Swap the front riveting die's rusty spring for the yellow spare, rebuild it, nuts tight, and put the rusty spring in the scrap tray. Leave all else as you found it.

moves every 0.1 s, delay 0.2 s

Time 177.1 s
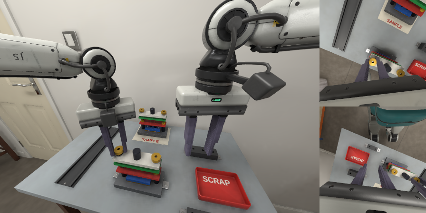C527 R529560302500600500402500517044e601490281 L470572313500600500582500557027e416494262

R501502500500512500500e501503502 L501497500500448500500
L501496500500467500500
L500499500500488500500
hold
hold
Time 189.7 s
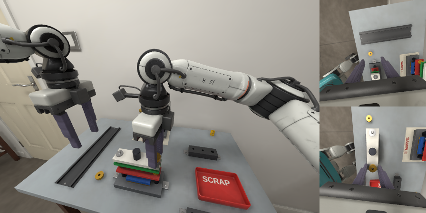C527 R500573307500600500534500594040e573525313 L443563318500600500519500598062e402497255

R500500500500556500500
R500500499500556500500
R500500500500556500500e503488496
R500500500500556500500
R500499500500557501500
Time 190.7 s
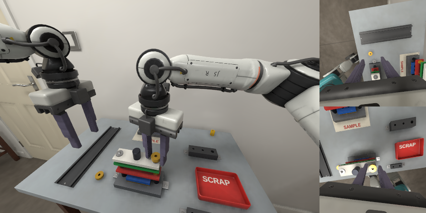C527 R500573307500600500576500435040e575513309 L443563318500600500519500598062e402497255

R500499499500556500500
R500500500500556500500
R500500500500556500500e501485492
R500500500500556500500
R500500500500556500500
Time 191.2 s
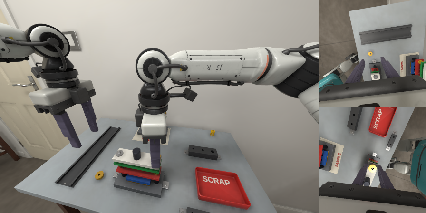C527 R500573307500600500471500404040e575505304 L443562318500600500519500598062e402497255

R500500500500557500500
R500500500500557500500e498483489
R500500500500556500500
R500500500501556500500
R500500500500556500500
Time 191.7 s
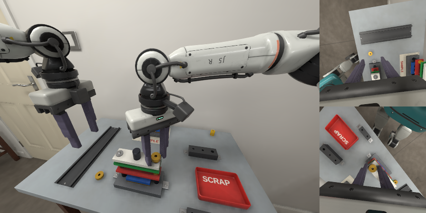C527 R500573307500600500402500478040e574497299 L443563318500600500519500598062e402497255

R500500500500556500500e495482486
R500499500500556500500
R500499499500556500500
R500500500500552500460
R500500500500533500500
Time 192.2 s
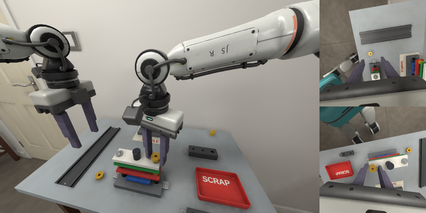C527 R500573307500600500426500567040e572488292 L443563318500600500519500598062e402497255

R500500500
hold
hold
hold
hold
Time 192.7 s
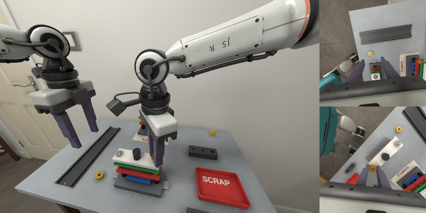C527 R500573307500600500457500590027e571486290 L443563318500600500519500598062e402497255

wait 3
R501500499
hold
hold
R501500499500477499500
R501500499500453499500
R501500499500444500500
R501500499499443500500e506516513
R501500499500443500500
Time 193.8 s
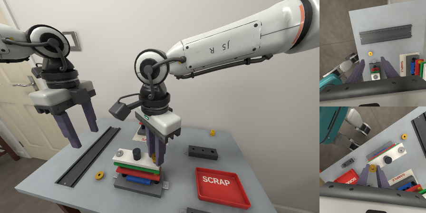C527 R500573307500600500423500564027e573491294 L443563318500600500519500598062e402497255

R501500499500443500500
R501500499500443500500
R501500499500443500500
R501500499500443499500e501515510
R501500499500443499500
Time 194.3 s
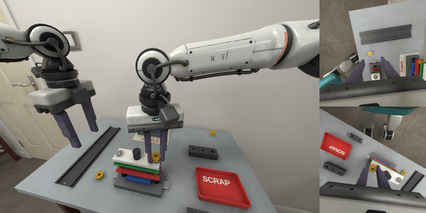C527 R500573307500600500407500464027e575499301 L443562318500600500519500598062e402497255

R501500499500443500500
R501500499500443500500e500513508
R501500499500444500500
R501500499500444500500
R501500499500443500500
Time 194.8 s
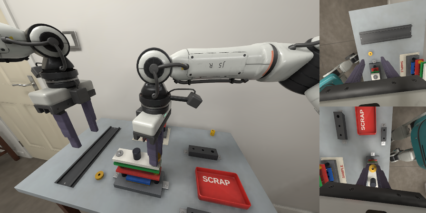C527 R500573307500600500486500401027e576507305 L443563318500600500519500598062e402497255

R500500499500443500500e498512506
R500500499500443500500
R500500499500443500500
R501500499500443500500
R501500499500443500500e498510504
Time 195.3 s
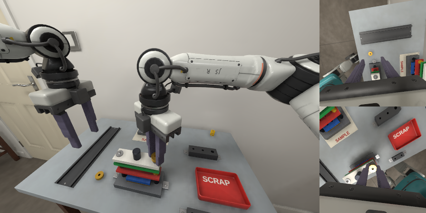C527 R500573307500600500579500439027e575515309 L443563318500600500519500598062e402497255

R501500499500443500500
R500500499500443500500
R501500499500443500500
R501500499500443500500e499506502
R501500499500443500500e502497499
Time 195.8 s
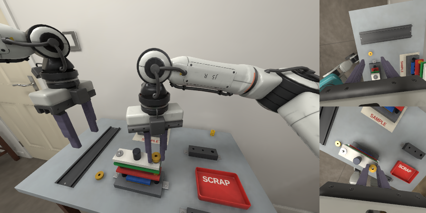C527 R500573307500600500592500539027e574521312 L443563318500600500519500598062e402497255

R501500499500447500513
R501500499500467500500
R501500499500488500500
hold
hold
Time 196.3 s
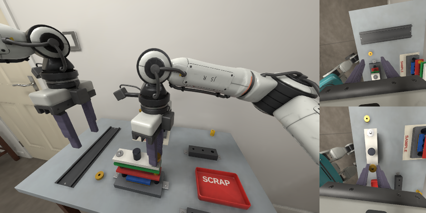C527 R500573307500600500535500594027e573522312 L443563318500600500519500598062e402497255

hold
hold
hold
R499500500500523500500e502492497
R499500500500546500500
R500500500500556500500
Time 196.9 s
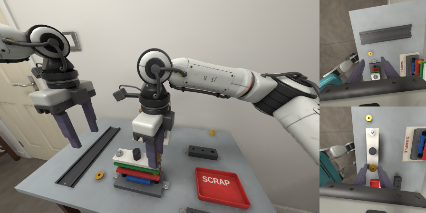C527 R500573307500600500538500593040e574521311 L443563318500600500519500598062e402497255

R500500500500557500500
R500500500500556500500
R500500500500556500500e503486494
R500499500500556500500
R500499500500556501500
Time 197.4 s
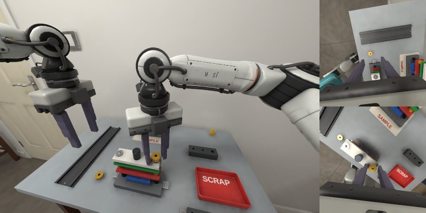C527 R500573307500600500599500515040e575514309 L443562318500600500519500598062e402497255

R500500500500556501500
R500500500500557500500e501485493
R500500500500557500500
R500500500500556500500
R500500500500556500500e500486492
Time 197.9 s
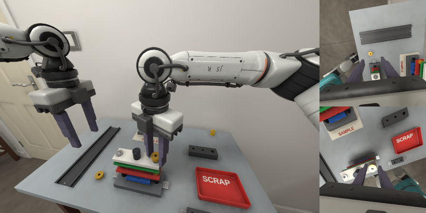C527 R500573307500600500561500421040e575507306 L443562318500600500519500598062e402497255

R500500500500556500500
R500500500500556500500
R500500500500556500500e498484490
R500500500500556500500
R500499500500556500500
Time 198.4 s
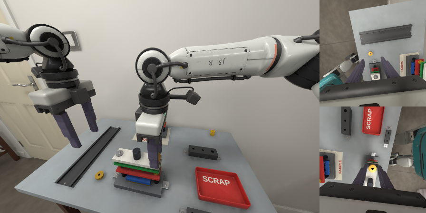C527 R500573307500600500461500408040e575499301 L443562318500600500519500598062e402497255

R500500500500556500500e496483487
R500500500500556500500
R500500500500556500500
R500500500500556500500
R500500500500556500500e491481483
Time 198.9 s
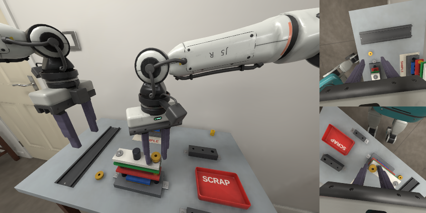C527 R500573307500600500401500488040e573491294 L443562318500600500519500598062e402497255

R500499500500556500500
R500499500500556499500
R500500500500553499460
R499500500500533500500
hold
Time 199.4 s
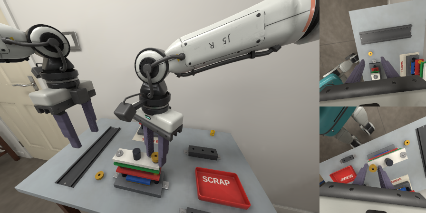C527 R500573307500600500441500580040e568482285 L443563318500600500519500598062e402497255

R501500500500501500500
hold
hold
R501500500500477500500
R501500499500453500500
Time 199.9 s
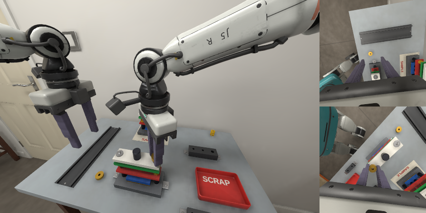C527 R500573307500600500457500590027e567481284 L443563318500600500519500598062e402497255

R501500500500444500500
R501500500500444500500
R501500500500444500500e508516515
R501500500500444500500
R501500500500444500500
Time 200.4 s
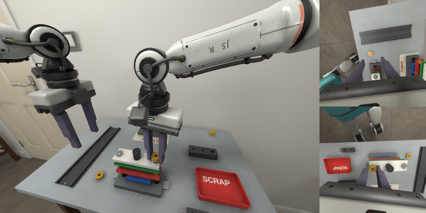C527 R500573307500600500401500516027e572489293 L443563318500600500519500598062e402497255

R501500500500443500500
R501500500500443500500e505515511
R501500500500444500500
R501500500500444500500
R501500500500444500500
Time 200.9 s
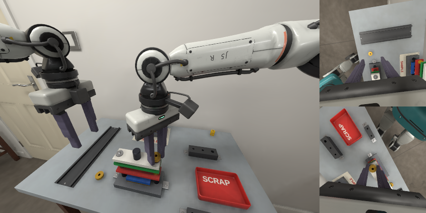C527 R501573307500600500438500422027e575498300 L443563318500600500519500598062e402497255

R500500500500444500500e501513508
R500500500500444500500
R500500500500443500500
R500500500500443500500
R500500500500444500500e500512506
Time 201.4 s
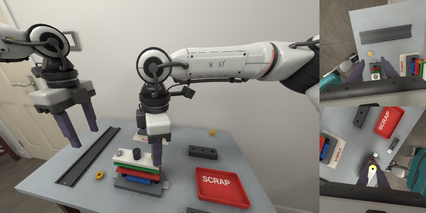C527 R500572307500600500538500407027e576507305 L443562318500600500519500598062e402497255

R500500500500444500500
R500500500500444500500
R500500500500444500500e498512506
R500500500500443500500
R500500500500443500500
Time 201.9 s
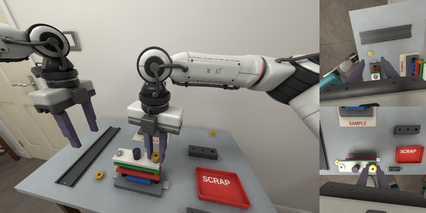C527 R500572308500600500599500487027e575514309 L443562318500600500519500598062e402497255

R500500499500444500500e498510504
R500500499500444500500
R500500499500444500500
R501500499500447500513
R501500499500467500500
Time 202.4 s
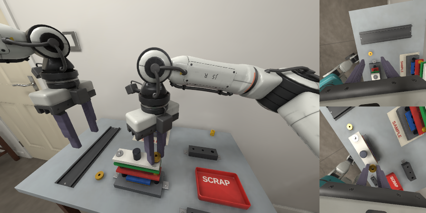C527 R500573307500600500560500580027e574520311 L443563318500600500519500598062e402497255

R501500500500488500500
hold
hold
hold
hold
